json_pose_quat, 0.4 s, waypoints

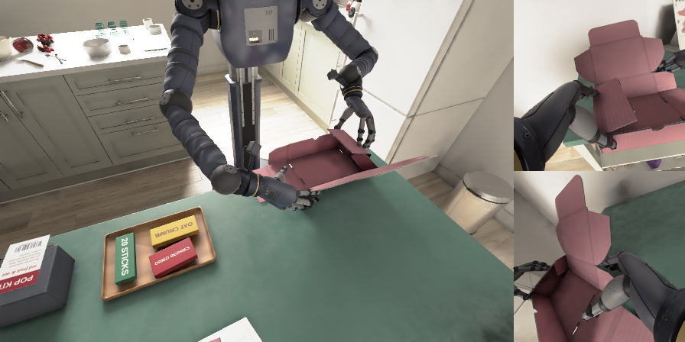R 620 -85 922, -43 82 -38, 90 40 -17, 96, tips 15 -12 123, 21 104 125, 4 106 125, -13 107 122, -28 104 102. L 515 150 939, 29 -43 -85, -96 -18 -24, 96, tips 15 12 123, 21 -98 127, 4 -107 125, -12 -107 122, -28 -104 102. Base. Camera 1011 -369 1419, -67 26 -70, 37 93 0
{"right": {"position": [0.620, -0.085, 0.922], "rotation": [0.500, -0.493, -0.669, -0.243], "gripper": 0.096, "thumb": [0.015, -0.012, 0.123], "index": [0.021, 0.104, 0.125], "middle": [0.004, 0.106, 0.125], "ring": [-0.013, 0.107, 0.122], "little": [-0.028, 0.104, 0.102]}, "left": {"position": [0.515, 0.150, 0.939], "rotation": [0.068, 0.722, -0.637, 0.262], "gripper": 0.096, "thumb": [0.015, 0.012, 0.123], "index": [0.021, -0.098, 0.127], "middle": [0.004, -0.107, 0.125], "ring": [-0.012, -0.107, 0.122], "little": [-0.028, -0.104, 0.102]}, "base": [0.000, 0.000, 0.000]}

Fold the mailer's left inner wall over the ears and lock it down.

{"right": {"position": [0.603, -0.071, 0.919], "rotation": [0.500, -0.444, -0.719, -0.189], "index": [0.022, 0.107, 0.124], "middle": [0.004, 0.107, 0.125], "little": [-0.028, 0.105, 0.102]}, "left": {"position": [0.514, 0.150, 0.921], "rotation": [0.089, 0.730, -0.634, 0.239], "gripper": 0.084, "thumb": [0.015, 0.007, 0.124], "index": [0.020, -0.102, 0.125], "middle": [0.000, -0.095, 0.127]}}
